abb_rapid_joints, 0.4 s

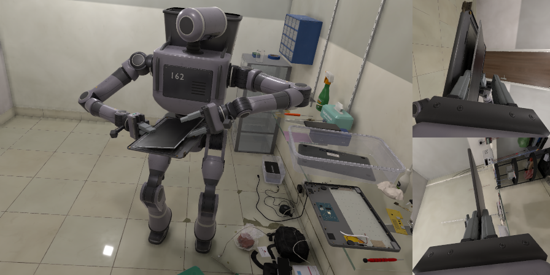R joints 35 45 -56 115 -42 -3 8, 484 -56 113, 60 79 11, 2 12 -99, 10. L joints 94 53 -96 107 -51 23 36, 502 77 166, 34 -87 -36, -8 -41 91, 48. Torso joints 322. Camera 1502 262 645, -89 -10 -45, -16 98 9
T_ROB_R: MoveAbsJ [35.1,45.4,-55.7,115.2,-41.6,-3.4,8.3], vmax, fine, tool0;
T_ROB_R: g_MoveTo 10.0;
T_ROB_L: MoveAbsJ [94.2,53.1,-96.1,106.9,-50.9,23.1,36.4], vmax, fine, tool0;
T_ROB_L: g_MoveTo 48.1;
Set_torso [322.1];

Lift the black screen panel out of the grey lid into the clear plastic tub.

T_ROB_R: MoveAbsJ [34.7,45.0,-55.3,115.2,-41.7,-3.7,8.3], vmax, fine, tool0;
T_ROB_R: g_MoveTo 0.0;
T_ROB_L: MoveAbsJ [80.5,54.6,-83.9,106.0,-40.1,22.8,24.7], vmax, fine, tool0;
T_ROB_L: g_MoveTo 47.9;
